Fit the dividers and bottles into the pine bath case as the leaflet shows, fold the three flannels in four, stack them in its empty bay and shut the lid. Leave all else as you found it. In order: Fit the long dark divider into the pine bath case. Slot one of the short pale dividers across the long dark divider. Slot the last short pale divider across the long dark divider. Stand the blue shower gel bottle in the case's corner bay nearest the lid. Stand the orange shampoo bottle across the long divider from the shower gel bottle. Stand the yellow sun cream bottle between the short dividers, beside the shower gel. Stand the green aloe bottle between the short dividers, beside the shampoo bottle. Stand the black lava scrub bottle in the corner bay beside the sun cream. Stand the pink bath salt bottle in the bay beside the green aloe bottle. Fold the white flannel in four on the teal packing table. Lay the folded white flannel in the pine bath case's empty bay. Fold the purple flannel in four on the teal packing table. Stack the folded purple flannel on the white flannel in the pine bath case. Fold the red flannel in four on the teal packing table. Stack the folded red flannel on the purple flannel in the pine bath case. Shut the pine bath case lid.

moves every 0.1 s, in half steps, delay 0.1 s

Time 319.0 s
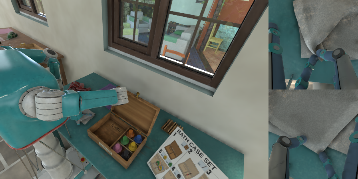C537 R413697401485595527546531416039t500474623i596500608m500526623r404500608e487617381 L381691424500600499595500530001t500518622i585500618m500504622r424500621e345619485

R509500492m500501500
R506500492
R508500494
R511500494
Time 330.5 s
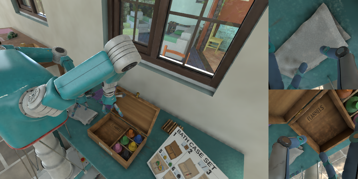C537 R474653389500600500448500415040t500474623i596500609m500527623r404500608e492543346 L420683417499600500591500459039t500526623i596500608m500474623r404500608e374608469

R545498473499506498500e520526440 L529526482502508499500
R544498472499504498500e518528436 L527526483502506499500
R541498472500504500500e515532436 L524528485
R537496472500506500500e512532439 L520530489499502498500
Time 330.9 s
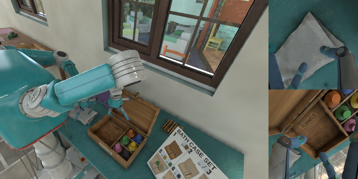C537 R484653383500600500444499417040t500474623i596500609m500527623r404500608e497549332 L426689413500600500588501453039t500526623i596500608m500474623r404500608e379612462

R531496478e508526452 L515526490
R525498483e503520466 L511520491
R517498489502502499500e501514476 L508512494
R509498492e502512483 L505506496
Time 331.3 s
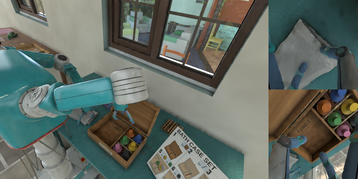C537 R491652379499600500441499419040t500474623i596500609m500527623r404500608e498555321 L430695410500600500588500453039t500526623i596500608m500474623r404500608e380616457

R503496495 L502502499
hold
hold
hold
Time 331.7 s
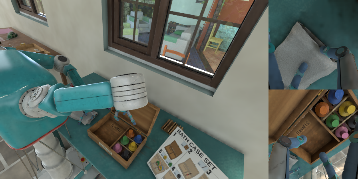C537 R492652377500600500441500419040t500474623i596500609m500527623r404500608e498556319 L431696410500600500588500453039t500526623i596500608m500474623r404500608e381616456

hold
L500500500
L500502500
L499504498
R500498500 L499504498
L499502498
